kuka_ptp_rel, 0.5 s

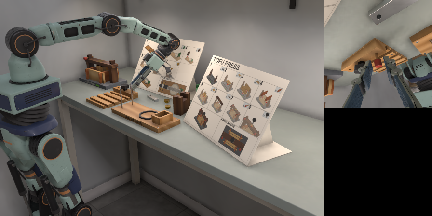R joints 22 81 4 36 13 106 21, 530 -107 70, -52 48 -71, -67 -74 -1, 30. Torso joints 453. Base. Camera -738 -1237 612, 74 56 -37, 59 -81 -5

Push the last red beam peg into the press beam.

PTP_REL {A1 0.03, A2 0.13, A3 0.00, A4 -0.17, A5 -0.01, A6 0.13, A7 -0.03}
GRIP(8.3)
